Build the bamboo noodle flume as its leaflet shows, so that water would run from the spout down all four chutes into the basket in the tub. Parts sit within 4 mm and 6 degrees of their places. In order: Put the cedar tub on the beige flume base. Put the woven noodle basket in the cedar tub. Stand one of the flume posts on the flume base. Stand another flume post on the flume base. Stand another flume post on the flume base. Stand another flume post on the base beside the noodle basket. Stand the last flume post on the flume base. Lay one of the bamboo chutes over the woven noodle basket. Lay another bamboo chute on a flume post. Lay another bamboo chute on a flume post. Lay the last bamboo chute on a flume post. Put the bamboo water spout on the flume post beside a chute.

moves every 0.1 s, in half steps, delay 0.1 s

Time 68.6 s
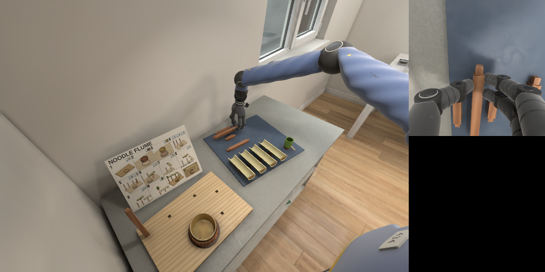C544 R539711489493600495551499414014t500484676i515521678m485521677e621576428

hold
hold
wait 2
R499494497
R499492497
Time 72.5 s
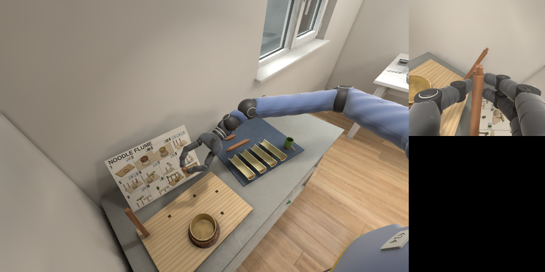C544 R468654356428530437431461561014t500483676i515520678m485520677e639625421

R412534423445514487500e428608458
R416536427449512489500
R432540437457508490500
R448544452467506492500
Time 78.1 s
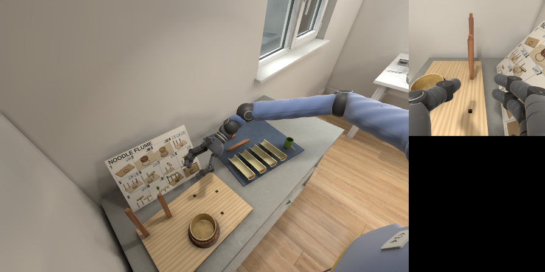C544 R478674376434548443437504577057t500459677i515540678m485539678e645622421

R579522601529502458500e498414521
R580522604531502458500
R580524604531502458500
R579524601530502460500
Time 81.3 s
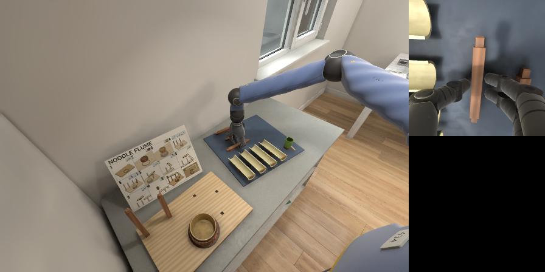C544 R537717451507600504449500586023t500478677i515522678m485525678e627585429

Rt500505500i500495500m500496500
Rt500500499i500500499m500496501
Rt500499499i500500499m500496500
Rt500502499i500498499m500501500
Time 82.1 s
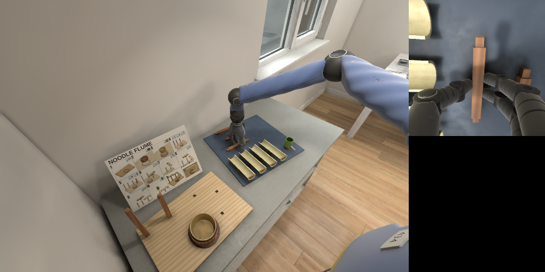C544 R537717451507600504449500586015t500482676i515520678m485521678e627585429

R500466496i500486495m500488496e500482500
R499468497e500488500
R499482497
hold
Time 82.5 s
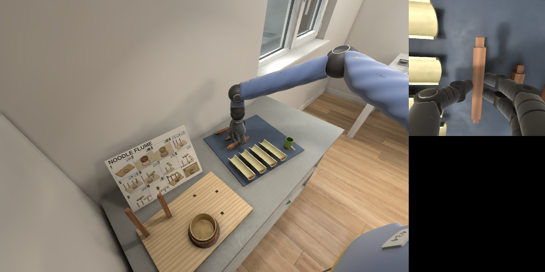C544 R538711451507600505449500586014t500483676i515519678m485520678e628581429

R499496497
hold
R500494496
R498480493499500502500
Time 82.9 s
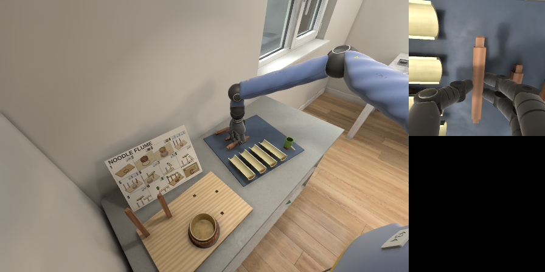C544 R537711451507600504449500586014t500483676i515519678m485520678e628581429

R494464487496500505500
R483456472491498512500
R469454454484498520500
R456454436476496529500
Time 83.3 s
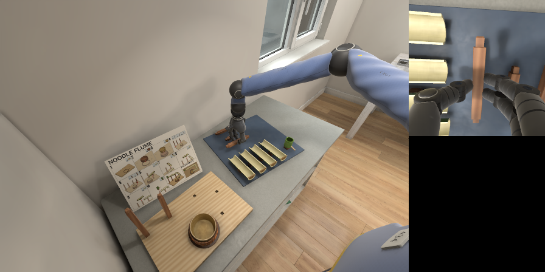C544 R535704447501600500448501586014t500483676i515519678m485520678e634579429

R445452421469496535500
R438452410465496540500e562522496
R434454404465494542500e558530494
R431456401464494544500e557546492
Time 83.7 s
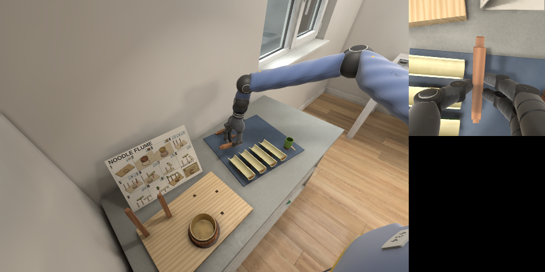C544 R524696432480596482446505584014t500483676i515519678m485520678e643582428

R429462400463494546500e554558488
R428470397464496548500e547570488
R426474397464496548500e537578486
R427480395464496548500e527588485
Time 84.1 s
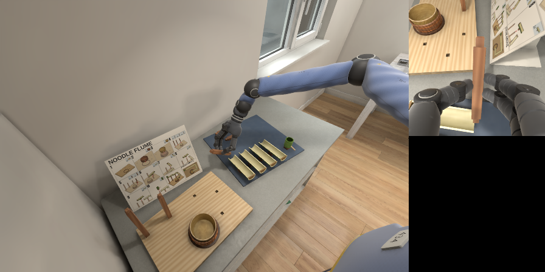C544 R508688411454579459440507580014t500483676i515519678m485520678e653592427

R427482395464498548500e518596481
R426490392464498548500e507608477
R426496392466498549500e494618472
R430506398468500545500e482624468
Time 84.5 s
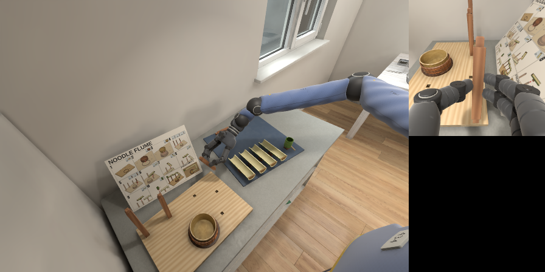C544 R492684388435548442436506577014t500483676i515519678m485520678e655610423

R435512407471500542500e474622462
R450526425476500534500e472610461
R464536443482502525500e473592464
R480542469490502515500e482564474
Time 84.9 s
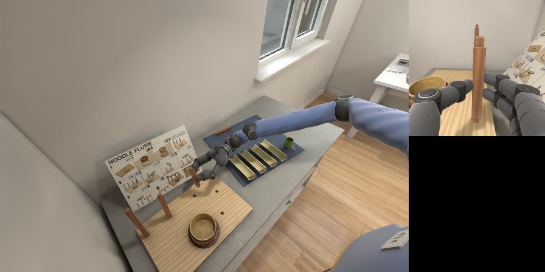C544 R478685369427516434433503575014t500483676i515519678m485520678e649632417

R492536486495502507500e489536485
R499520497
hold
hold
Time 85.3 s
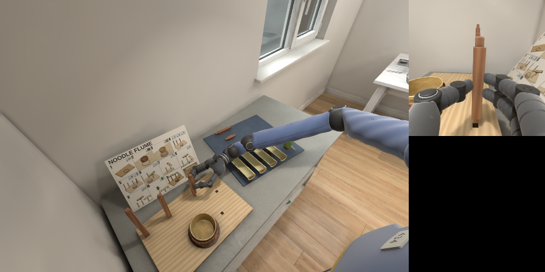C544 R476692366425508434434502575014t500483676i515519678m485520678e646641414

R500510496500502500500
R500518496499502502500t500513495i500485495
R500518496
R499512497
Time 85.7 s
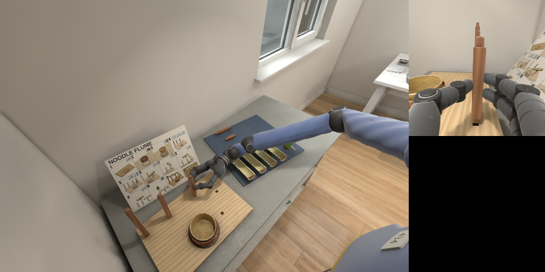C544 R475695365425507435435502576014t500483676i515519678m485520678e646643413

R499512497
R499512497
R499514497
R501514498
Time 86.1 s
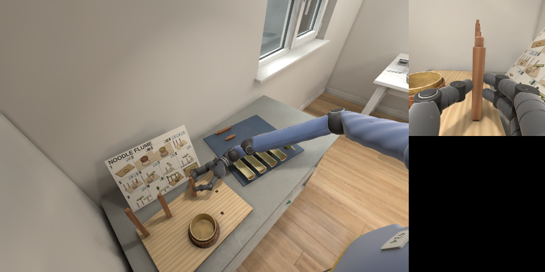C544 R475698366425507435435502576014t500482677i515519678m485520678e645644412

R501510498
hold
R500504496
hold
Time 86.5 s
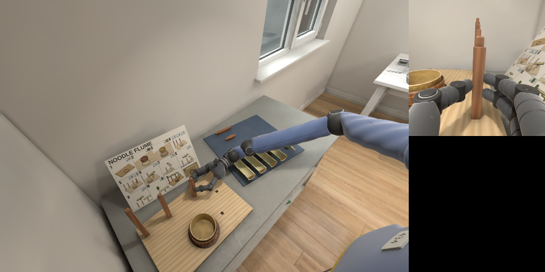C544 R475699366425506435435501576014t500482677i515519678m485520678e645645412

Rt500510496i500489496m500492497
Rt500504499i500496499m500497499
Rt500499500i500501500m500501500
Rt500498500i500502500m500502500
Rt500497500i500503500m500503500
Rt500496500i500504500m500504500
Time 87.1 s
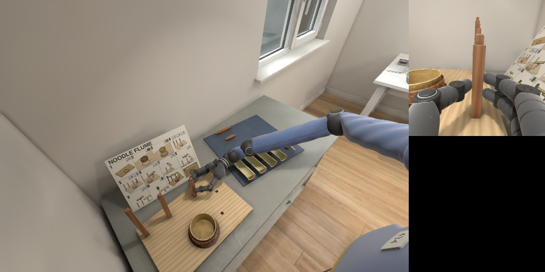C544 R475700366425507435435502576018t500480677i515521679m485521678e645646411

Rt500488500i500511500m500512500
Rt500481500i500517500m500518500
Rm500513500
hold
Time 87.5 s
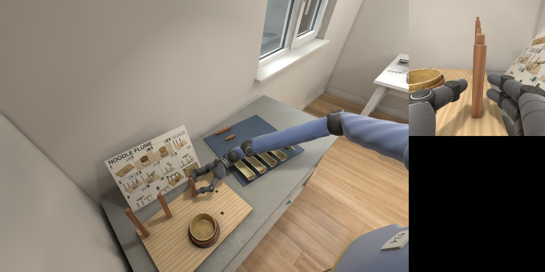C544 R475700365425507435435502576041t500468677i515531679m485532678e645645411

hold
hold
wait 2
R503496499
R510486506
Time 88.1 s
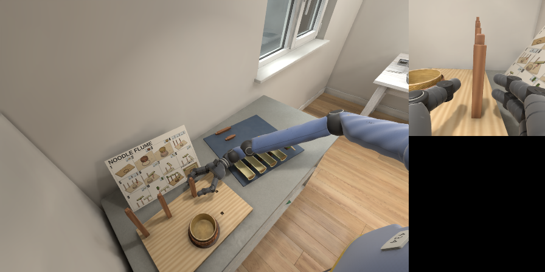C544 R475700365425507435435502576057t500459677i515539679m485539678e645645411

R520472516
R530460527501500498500
R539456538504500495500e540454518
R545466562512500485500e539428528
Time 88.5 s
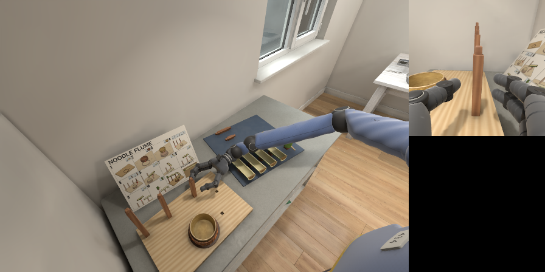C544 R481694370424508435435502576057t500459677i515539679m485539678e650642413

R547478584521502474500
R549488602526502465500e531422525
R551494612533502459500e518434520
R553498619536502456500
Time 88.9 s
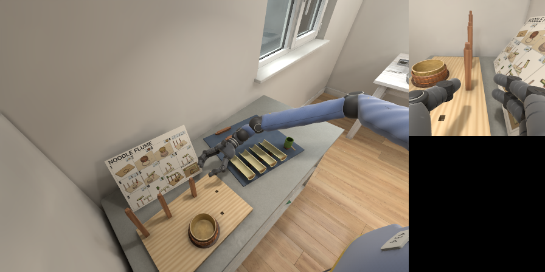C544 R492692393428537441438503578057t500459677i515539679m485539678e659623419

R554496621538504452500
R553498623538506452500
R551498623539506453500e460408527
R550498620539506453500e448412525
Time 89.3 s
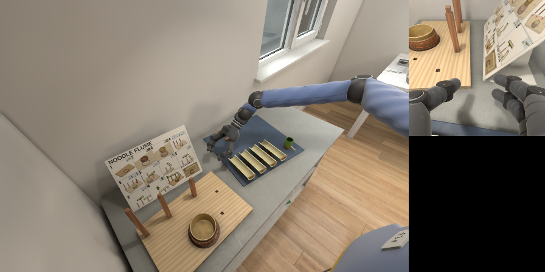C544 R503693416441567455442502581057t500459677i515539679m485539678e658610423

R550498620540506451500e436414522
R552500621540506451500
R550500620541508454500
R548502615541508456500
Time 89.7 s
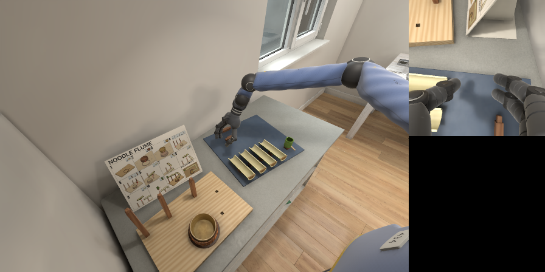C544 R515694443465591479446498584057t500459677i515539679m485539678e648593427

R545506607540508457500e416452506
R537516589535506464500e419456505
R526528566527504474500e433476502
R516536536517504483500
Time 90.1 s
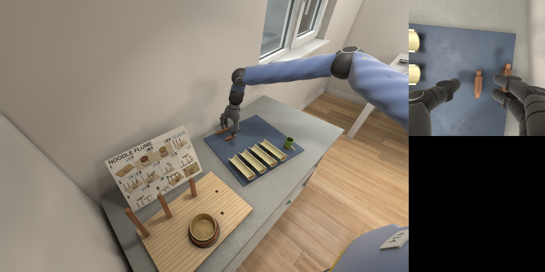C544 R525699467491599506449490585057t500459677i515539679m485539678e632582429

R506536511507502492500
R501528498
hold
hold
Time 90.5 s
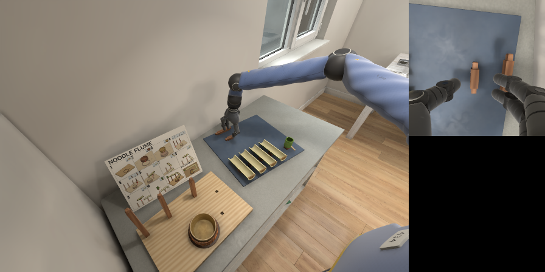C544 R526705469494599508449490586057t500459677i515539679m485539678e629584429

hold
hold
R501516498t500504500i500496500m500497500
R501534498t500506500i500494500m500495500
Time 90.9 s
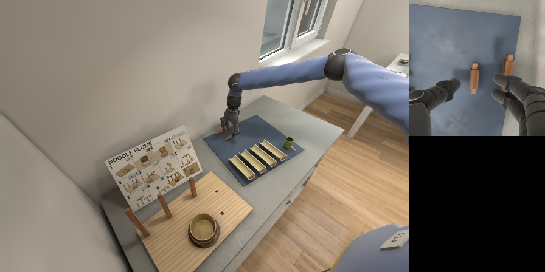C544 R526705469494599509449489585057t500459677i515539679m485539678e629584429

R500544496t500506500m500495500
R499540497t500506500i500494500m500495500
R501534498t500506500i500494500m500495500
R501526496t500506500i500494500m500495500
